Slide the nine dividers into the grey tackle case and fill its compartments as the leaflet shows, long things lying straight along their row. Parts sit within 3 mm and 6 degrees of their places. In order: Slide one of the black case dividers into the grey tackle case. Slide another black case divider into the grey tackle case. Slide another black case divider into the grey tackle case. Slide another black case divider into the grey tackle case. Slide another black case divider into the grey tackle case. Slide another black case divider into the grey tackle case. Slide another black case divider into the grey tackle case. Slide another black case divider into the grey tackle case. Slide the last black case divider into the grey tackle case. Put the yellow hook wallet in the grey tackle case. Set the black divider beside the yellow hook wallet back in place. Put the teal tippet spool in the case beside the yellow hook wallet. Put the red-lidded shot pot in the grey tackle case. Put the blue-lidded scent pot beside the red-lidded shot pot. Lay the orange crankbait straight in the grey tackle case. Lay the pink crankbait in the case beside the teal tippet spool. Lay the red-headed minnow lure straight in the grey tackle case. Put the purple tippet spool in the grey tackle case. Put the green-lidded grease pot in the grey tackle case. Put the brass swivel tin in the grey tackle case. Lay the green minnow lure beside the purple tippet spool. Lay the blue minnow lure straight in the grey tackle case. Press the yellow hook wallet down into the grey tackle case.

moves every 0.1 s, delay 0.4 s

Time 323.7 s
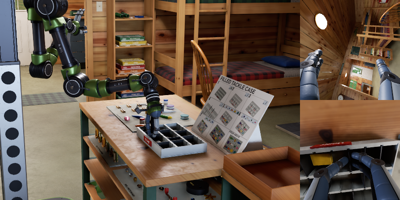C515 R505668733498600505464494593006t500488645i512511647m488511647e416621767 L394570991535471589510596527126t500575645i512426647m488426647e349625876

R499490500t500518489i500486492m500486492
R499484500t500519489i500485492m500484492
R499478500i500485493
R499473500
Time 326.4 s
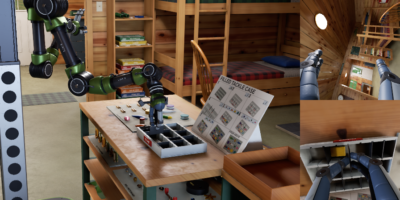C515 R508657724498600505464494593000t500493644i512507646m488507646e422618763 L394570991535471589510596527126t500575645i512426647m488426647e349625876

R499505500
R499504500
R499504500
R499503500
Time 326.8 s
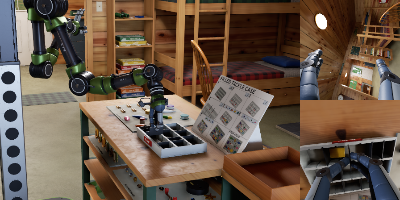C515 R508658724496600508465491593000t500493644i512507646m488507646e423618762 L394570991535471589510596527126t500575645i512426647m488426647e349625876

R499503500
R499504500
R499505500t500517491i500484492m500484492
R499506500
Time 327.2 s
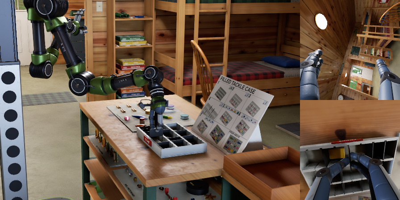C515 R508660724496600508465491593000t500493644i512507646m488507646e423618762 L394570991535471589510596527126t500575645i512426647m488426647e349625876

R498506500
R498506500
R499506500
R499506500
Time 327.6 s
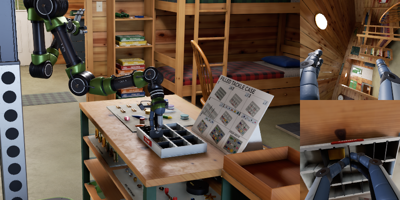C515 R508661724496600508465491593000t500493644i512507646m488507646e423618762 L394570991535471589510596527126t500575645i512426647m488426647e349625876

R499506500
R499506500
R499506500
R499506500
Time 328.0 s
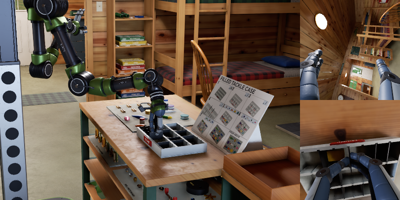C515 R508663724496600508465491593000t500493644i512507646m488507646e423618762 L394570991535471589510596527126t500575645i512426647m488426647e349625876

R499506500
R499506500
R499506500
R499505500
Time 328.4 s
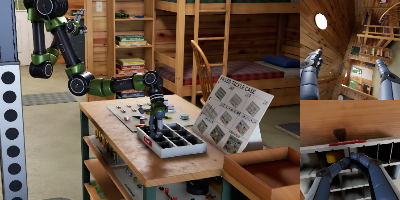C515 R508666724496600508465491593000t500493644i512507646m488507646e422618762 L394570991535471589510596527126t500575645i512426647m488426647e349625876

hold
hold
hold
R499500500t500513494i500488495m500488495
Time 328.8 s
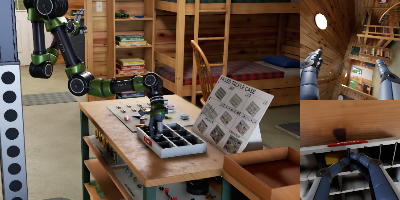C515 R508668724496600508465491593000t500493644i512507646m488507646e422618762 L394570991535471589510596527126t500575645i512426647m488426647e349625876

R499501500t500504498i500496498m500496498
R499500500t500499500i500501500m500501500
R499499500t500498500i500502500m500502500
R499497500t500497500i500503500m500503500
R499494500t500496500i500504500m500504500
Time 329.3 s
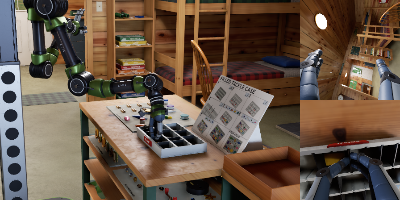C515 R508668724496600508465491593000t500493644i512507646m488507646e422619762 L394570991535471589510596527126t500575645i512426647m488426647e349625876

R499490500t500488500i500511500m500511500
R499486500m500511500
R499481500t500492500i500508500
R499479500t500497501
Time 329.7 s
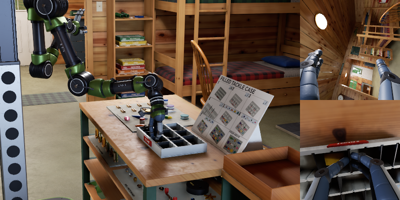C515 R508668724496600508465491593003t500489645i512510646m488510646e422619762 L394570991535471589510596527126t500575645i512426647m488426647e349625876

R499483500
hold
hold
hold
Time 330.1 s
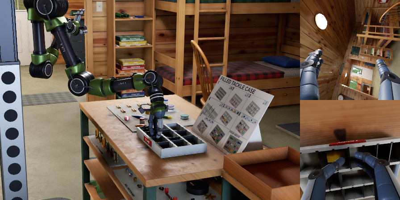C515 R508664724496600508465491593025t500478645i512520646m488520646e422618762 L394570991535471589510596527126t500575645i512426647m488426647e349625876

hold
Rt500487500i500511501m500489498
Rm500486495
Rt500489500i500511500m500486495
Ri500507500m500486494
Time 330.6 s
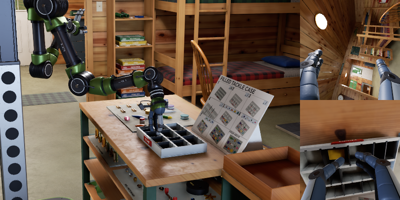C515 R508661724496600508465491593026t500478646i512521646m488521646e423618762 L394570991535471589510596527126t500575645i512426647m488426647e349625876

Rm500487493
Ri500502500m500487493
Rm500488492
Rm500488492
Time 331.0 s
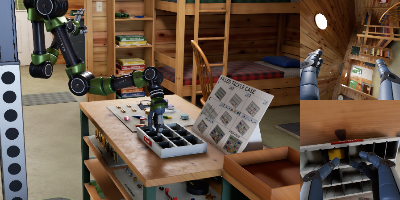C515 R508661724496600508465491593037t500466646i512532647m488508642e423618762 L394570991535471589510596527126t500575645i512426647m488426647e349625876

Rm500489491
Rm500490491
Rm500492492
Rm500494493
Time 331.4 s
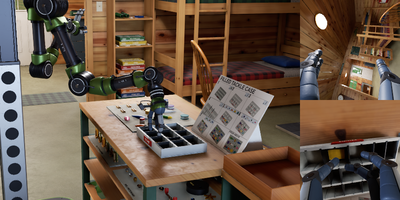C515 R508661724496600508465491593032t500465646i512534647m488492633e423618762 L394570991535471589510596527126t500575645i512426647m488426647e349625876

Rm500497494
Rm500498495
R500497504500504500500m500499495
R503495510500511500500m500499495
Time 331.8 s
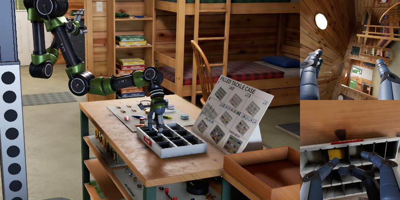C515 R508661724496600508465491593026t500465646i512534647m488481623e423618762 L394570991535471589510596527126t500575645i512426647m488426647e349625876

R506493519500523500500m500499495
R510492529499535500500m500499495
R513492537499545500500m500500495
R516492542499550500500m500500495
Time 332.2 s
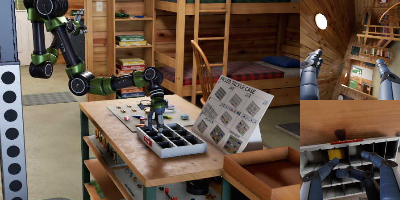C515 R508661724496600508465491593025t500465646i512534647m488478617e423618762 L394570991535471589510596527126t500575645i512426647m488426647e349625876

R516492544500551495500m500500495
R515492545500549487500m500500495
R514493545502547478500m500500495
R513494545505545470500m500500495
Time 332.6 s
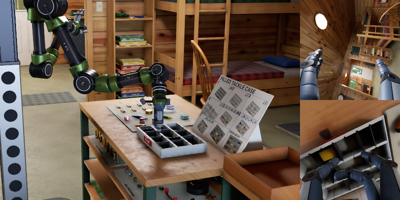C515 R511658734499600509504491600024t500465646i512534647m488477610e428616764 L394570991535471589510596527126t500575645i512426647m488426647e349625876

R513496545511547468500m500500495
R513497545518550469500m500501496
R514498545525555474500m500501496
R515499545531559481500
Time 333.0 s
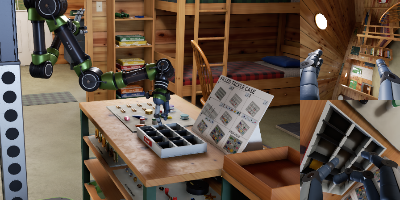C515 R517656748519598505553486583024t500465646i512534647m488477604e433614768 L395570991535471589510596527126t500575645i512426647m488426647e349625875

R516499544534561491500
R517499544536561501500
R518499545533559511500
R519500545530555521500
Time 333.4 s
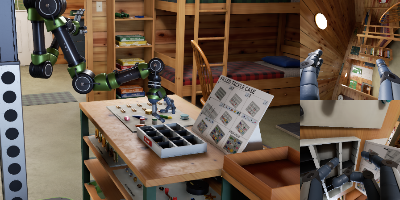C515 R523655763552585501578451538025t500465646i512534647m488478598e424618772 L394570991535471589510596527126t500575645i512426647m488426647e349625875

R519500543523549529500
R519501539516542534500
R518501535510536536500
R516501535507537530500
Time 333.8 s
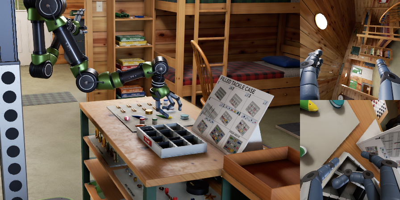C515 R529655777551586496579451464025t500465646i512534647m488478597e428617773 L394570991535471589510596527126t500575645i512426647m488426647e349625876

R515501538505543519500
R515502542504549508500
R515504544503553502500
R516505544502554499500
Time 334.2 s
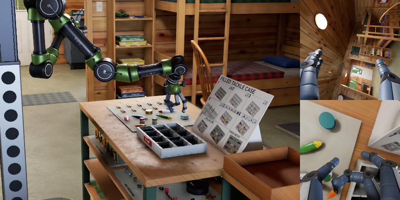C515 R534657790515599496563488423025t500465646i512534647m488478597e448604775 L394570991535471589510596527126t500575645i512426647m488426647e349625876

R516507543502553499500
R515507538501547498500
R512508531501539498500
R508506521501526498500
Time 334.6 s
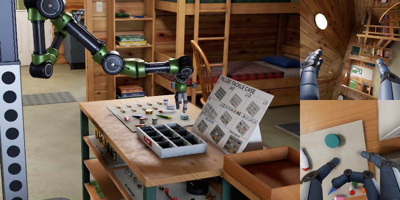C515 R539658803500600496515496401025t500465646i512534647m488478597e456597779 L394570991535471589510596527126t500575645i512426647m488426647e349625875

R504503511501515498500
hold
hold
hold
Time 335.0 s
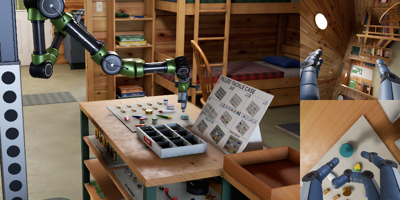C515 R544661815498600497465497406025t500465646i512534647m488478597e454598784 L394570991535471589510596527126t500575645i512426647m488426647e349625875

hold
hold
R499499500
R499499499
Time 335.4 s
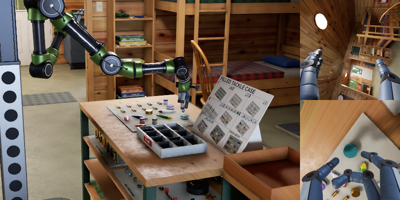C515 R545661817499600498457498410025t500465646i512534647m488478597e453599786 L394570991535471589510596527126t500575645i512426647m488426647e349625875

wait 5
R499505499
R499511498
R499517497
R499519497
R499517498
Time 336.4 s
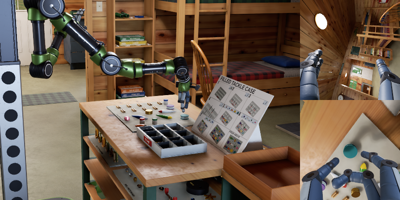C515 R545661817499600498457498410025t500465646i512534647m488478597e453599786 L394570991535471589510596527126t500575645i512426647m488426647e349625875

R498513498
R499508499
R499504499
R499502499
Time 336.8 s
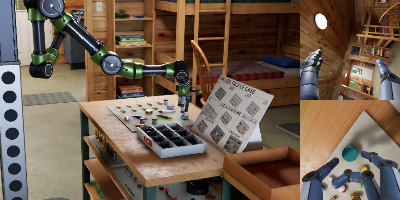C515 R545666817499600498457498410025t500465646i512534647m488478597e453599786 L394570991535471589510596527126t500575645i512426647m488426647e349625875

hold
hold
hold
hold
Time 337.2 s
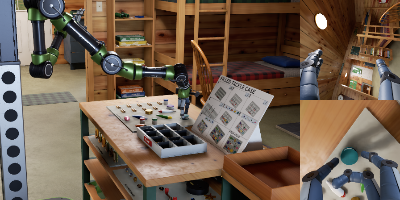C515 R545670816499600498457498410025t500465646i512534647m488478597e454598785 L394570991535471589510596527126t500575645i512426647m488426647e349625875

Rt500506500i500496500
hold
Ri500496500
Ri500496500
Ri500496500
Ri500496500
